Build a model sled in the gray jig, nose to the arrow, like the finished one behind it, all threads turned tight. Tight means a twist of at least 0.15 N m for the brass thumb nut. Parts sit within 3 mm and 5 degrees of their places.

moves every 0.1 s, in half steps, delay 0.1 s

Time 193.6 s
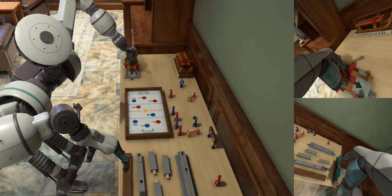C539 R467691386501600500599499483119t521486652i530630654m506630655e337651339 L473755676501600500456500410032t521468653i534416655m509416655e381616652

L500500500500438502500
L490502500500458502500
L474502502
L462500504
L456498503500500500500
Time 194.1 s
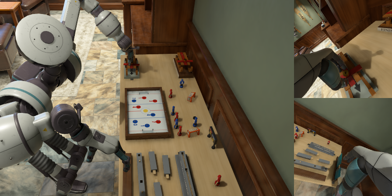C539 R467691386501600500599499483119t521486652i530630654m506630655e337651339 L469755677500600500493500400032t521468653i534416655m509416655e387618653

L458502503
L464508502
L476514502
L488518502m500501500
L496516501t500496500i500504500m500505500
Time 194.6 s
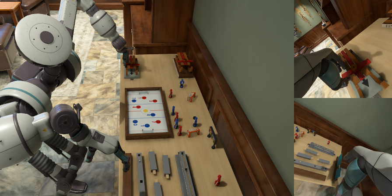C539 R467691386501600500599499483119t521486652i530630654m506630655e337651339 L460758677500600500494500400032t521468653i534416655m509416655e383616652

L500508500t500495500i500505500m500506500
L500506498m500506499
Lt500496500i500505500m500506499
Lt500496500i500505500m500506500
Lt500496500i500505500
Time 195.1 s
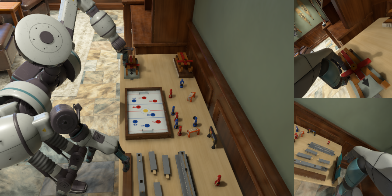C539 R467691386501600500599499483119t521486652i530630654m506630655e337651339 L460758677501600500494500400019t522462653i534422655m509425654e383617652

Lt500496500i500505500m500505500
Lt500501500i500505500m500500499
Li500505500
Lt500497499i499501499m500502499
Lt500492498i499501499m500504499
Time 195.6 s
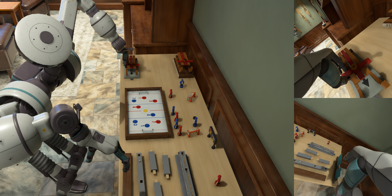C539 R467691385501600500599499483119t521486652i530630654m506630655e337651339 L460758677501600500494500400016t522463653i534427655m509426654e383616652

Lt500491498
hold
hold
L499506496500492500500
L499506492500486500500i500502500
L499506492498482502500
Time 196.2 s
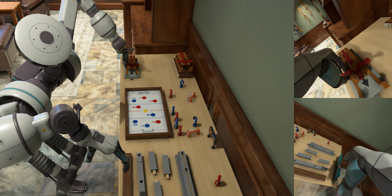C539 R467691386501600500599499483119t521486652i530630654m506630655e337651339 L460758676501600500499501400013t521460653i534426654m509427654e384617652

L501506492498484502500
L501506494498490502500
hold
L500506498
L500506498500500500500
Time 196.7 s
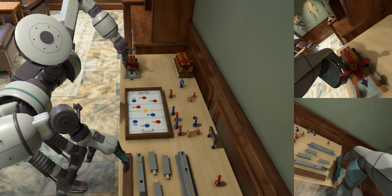C539 R467691386501600500599499483119t521486652i530630654m506630655e337651339 L460758675500600500507500400013t521460653i534426655m509427654e386618653

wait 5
L500500500500500500500
hold
Lt501494499i499503499m500504499
hold
L500500500
hold
hold
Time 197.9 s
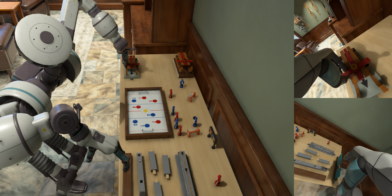C539 R467691386501600500599499483119t521486652i530630654m506630655e337651339 L460757675500600501507501400014t522461653i533426655m509427655e386618653

hold
Lt501496499i500502499
Lt500499500i500501500m500501500
Lt500501500i500499500m500499500
hold
Lt500501500i500499500m500499500
Lt500501500i500498500m500499500
Lt500503500i500496500m500496500
Lt500507500i500493500m500490500
Lt500509500i500492500m500489500
Lt500505500m500493500
hold
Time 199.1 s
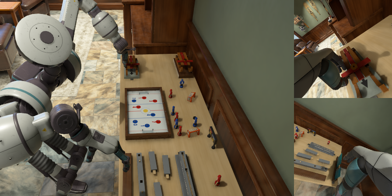C539 R467691386501600500599499483119t521486652i530630654m506630655e337651339 L460758675500600501507500400033t521469653i533417655m509416655e386618653

Lt500499500
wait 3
L502492500
L508484501498500500500
L520486501
L533492503
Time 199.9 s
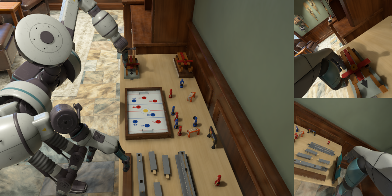C539 R467691386501600500599499483119t521486652i530630654m506630655e337651339 L462756675500600500507500400032t522468653i533416655m509415655e386617652

L539498504
L541500504
L539500504
L533500501
L518500501
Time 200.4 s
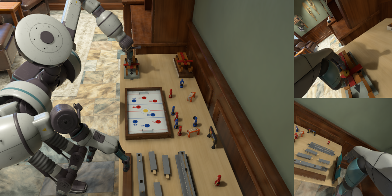C539 R467691386501600500599499483119t521486652i530630654m506630655e337651339 L472755676500600500507500400032t522468653i533416655m509415655e391621655

hold
hold
hold
L500500500500470500500
L500502500500436500500
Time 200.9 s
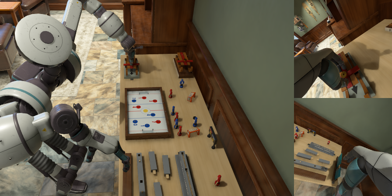C539 R467691386501600500599499483119t521486652i530630654m506630655e337651339 L473755676500600500507500400032t522468653i533416655m509415655e391622655

L502504500500412500500
L500502502500398502500
L500500500500392502500
L500500500500392502500e535568527
L500500500498392502500
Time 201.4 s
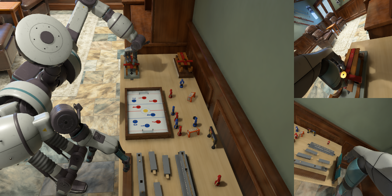C539 R467691386501600500599499483119t521486652i530630654m506630655e337651339 L473755676501600500583499444032t522468653i533416655m509415655e404637661

L498502500498392502500
L500502500498392502500
L500500500498390500500
L500500500500390500500
L500498500500392500500
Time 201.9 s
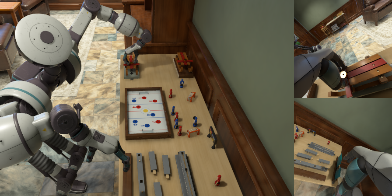C539 R467691386501600500599499483119t521486652i530630654m506630655e337651339 L473755676501600500591499542032t522468653i533416655m509415655e405647665

L500500498498392500500
L500500500498390498500
L500498502498390498500
L498498502500390498500t500497500i500502500m500502500
L498498502500392498500t500494500i500505500m500506500
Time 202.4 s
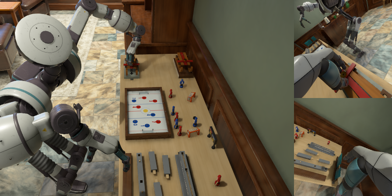C539 R467691386501600500599499483119t521486652i530630654m506630655e337651339 L474755676500600500512500599032t522468653i533416655m509415655e396640664

L498500502500394498500
L498500502500404498500t500495500i500505500m500506500
L498500502500420498500t500500499i500505500m500506500
L498500500500450498500t500501500i500505500m500506500
L500500500500478498500i500503500m500500499
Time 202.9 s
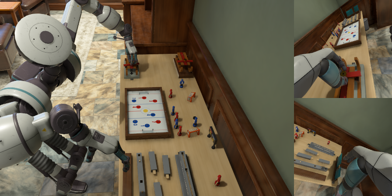C539 R467691386501600500599499483119t521486652i530630654m506630655e337651339 L473755676499600500433499574020t521464653i534423655m509423655e385627659

Lt501493499m499501499
Lt501488497i500501499m499503498
Lt501487497i499502499m499505498
Lt501492498m500504499
Li499504498m500505498
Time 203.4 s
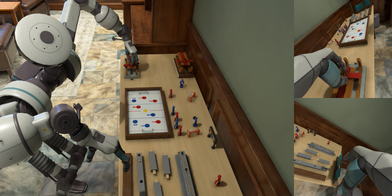C539 R467691386501600500599499483119t521486652i530630654m506630655e337651339 L473755676500600500430500571017t522461653i534423655m509424654e385627659

L500500500500504500500t500491498i499505498
L500500500500530500500t500490498m500506498
L500500500500558500500e521538519
L502502500500578500500t500489497i500505499
L502502500500590500500t501487496i499506498
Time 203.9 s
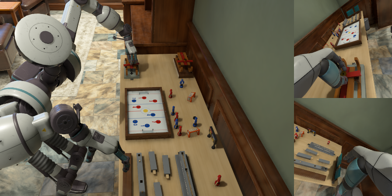C539 R467691385501600500599499483119t521486652i530630654m506630655e337651339 L473755676500600500447500585017t522461653i533423654m509425654e387631661

L502502500500596502500t501485496i499507498m500507497
L502502500500598502500
L500502500500596502500
L500502500501592504500
L500500500501570504500
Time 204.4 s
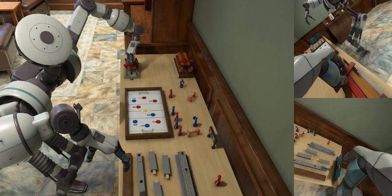C539 R467691386501600500599499483119t521486652i530630654m506630655e337651339 L474756676501600500539500592016t522461653i534424654m509425654e401646666

L500502500500546502500
L500502500500534502500
L498500500500532502500
L500502500500532500500
L500502500500534500500
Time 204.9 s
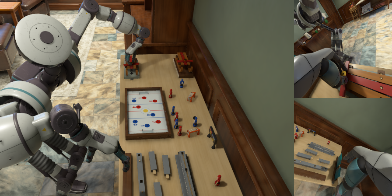C539 R467691386501600500599499483119t521486652i530630654m506630655e337651339 L473756676500600500571500571016t522461653i534424654m509425654e404648666

L500502500502546500500
L500502500502558500500e508506501
L500502500500560502500
L500500500500556502500
L500502500500554500500
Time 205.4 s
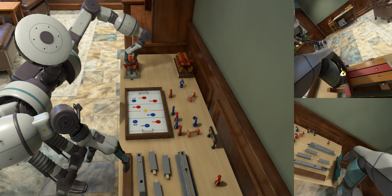C539 R467691385501600500599499483119t521486652i530630654m506630655e337651339 L473756676500600500596500527016t522461653i534424654m509425654e406648665

L500502500500552500500
L498502500500538500500t499486496
L498502500500524502500
L500500500500518502500
L500500500500500500500
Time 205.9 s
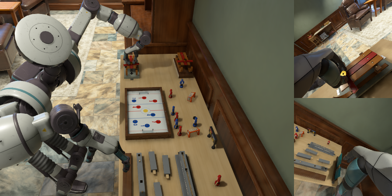C539 R467691385501600500599499483119t521486652i530630654m506630655e337651339 L473755676500600499600500491016t523461653i534424654m509425654e406645664

hold
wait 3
Lt499486496
L498500502t499493498i500503499m500503498
L497498505500502502500t500501500i500499500m500500501
Lm500499500
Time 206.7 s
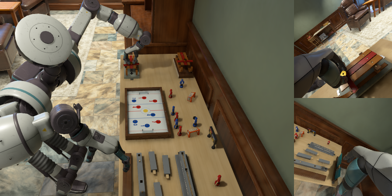C539 R467691386501600500599499483119t521486652i530630654m506630655e337651339 L473755676500600499600500493017t522461653i534424654m509424654e406645664

L498498502502506500500
L500496500500530500500t500500499i500499500m500499499
L500496500500558500500t500501500i500498500m500498500
L500496500500580500500t500504500i500494500m500494500
L500496498500592500500t500505500i500494500m500492500
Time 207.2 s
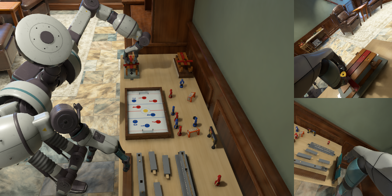C539 R467691386501600500599499483119t521486652i530630654m506630655e337651339 L473755677500600500593500463023t522465653i534422654m509422654e404639662

L500498498500598500500t500505500m500495500
L500498498500596498500t500502500
L500498498500586498500
L502498500500572498500t500499500
L517500503500542498500
